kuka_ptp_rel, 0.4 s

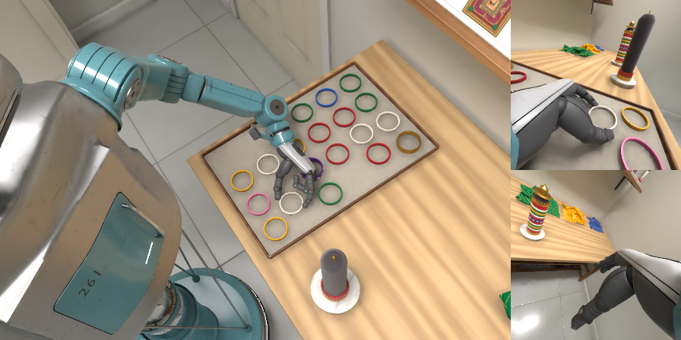R joints 42 48 -26 103 49 -81 20, 526 -316 306, 0 0 -100, 99 15 0, 96, tips 15 -12 123, 21 106 124, 4 106 125. L joints -20 35 6 69 122 -56 -51, 268 347 16, 2 -80 -60, -100 -2 -1, 36, tips 17 -12 125, 16 -82 126, 6 -44 68. Torso joints 437. Base. Camera 536 -84 1119, -31 38 -87, 91 38 -15

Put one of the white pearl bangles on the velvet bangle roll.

R: PTP_REL {A1 -0.18, A2 0.07, A3 0.05, A4 0.01, A5 0.02, A6 0.16, A7 -0.03}
L: PTP_REL {A1 -5.18, A2 3.52, A3 0.60, A4 8.85, A5 1.79, A6 3.75, A7 4.52}
L: GRIP(20.6)
L: SET_thumb({thumb_x 0.7, thumb_y -1.1, thumb_z -0.8})
L: SET_index({index_x 1.0, index_y 0.1, index_z -0.8})
L: SET_middle({middle_x 0.0, middle_y 0.0, middle_z -1.7})
